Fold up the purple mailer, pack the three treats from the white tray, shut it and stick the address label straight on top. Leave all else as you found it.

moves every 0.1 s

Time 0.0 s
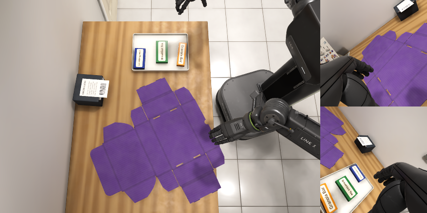C575 R530698400500600500404500471081t513490603i518589604m503590605r489590602l476588586e602653465 L556713288500600500596500529081t513510603i518411604m503410605r489410602l476412586e643670254

R501499500 L501499500
R501497500 L501497500
R501492500e499493499 L501492500e499493500
R501485500e499485499 L501484500e499485500
R502476500e499477499 L501476500e499477500
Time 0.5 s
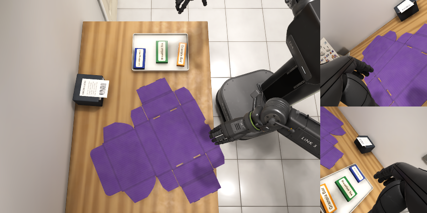C575 R530696400500600500404500471081t513490603i518589604m503590605r489590602l476588586e602652464 L556711288500600500596500529081t513510603i518411604m503410605r489410602l476412586e643668254

R502469501e500473499 L502469500e499473501
R502467501e500472499 L502467500e499472501
R501468500e499472499 L501469501e499472501
R501471500e499472499 L501471501e499472501
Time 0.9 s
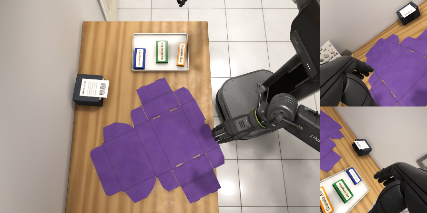C575 R530686400500600500404500471081t513490603i518589604m503590605r489590602l476588586e602643464 L556701288500600500596500529081t513510603i518411604m503410605r489410602l476412586e643659254

R501473500e499472499 L501473500e499473500
R501472500e499472499 L501472500e499473500
R501471500e499472499 L501471500e499473500
R501472500e499472499 L501472500e499472500
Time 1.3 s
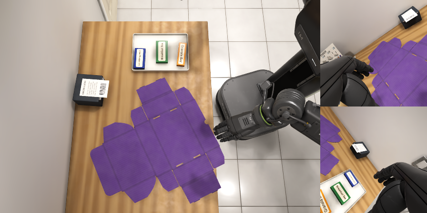C575 R530677400500600500404500471081t513490603i518589604m503590605r489590602l476588586e602634464 L556692288500600500596500529081t513510603i518411604m503410605r489410602l476412586e643650254

R501472500e499472499 L501472500e499472500
R501474500e499472499 L501473500e499472500
R502477500e498473500 L501477501e499474500
R502484500e498480500 L501484501e499480499
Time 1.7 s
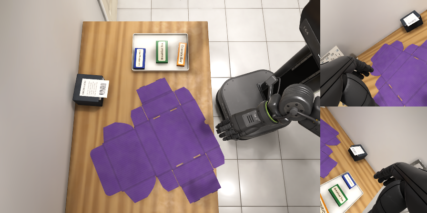C575 R530669400500600500404500471081t513490603i518589604m503590605r489590602l476588586e602625464 L556684288500600500596500529081t513510603i518411604m503410605r489410602l476412586e643641254

hold
R501497501
hold
hold
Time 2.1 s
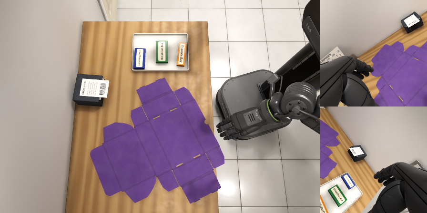C575 R530666400500600500404500471081t513490603i518589604m503590605r489590602l476588586e602622465 L556682288500600500596500529081t513510603i518411604m503410605r489410602l476412586e643638254

L502499500
hold
hold
B507502504
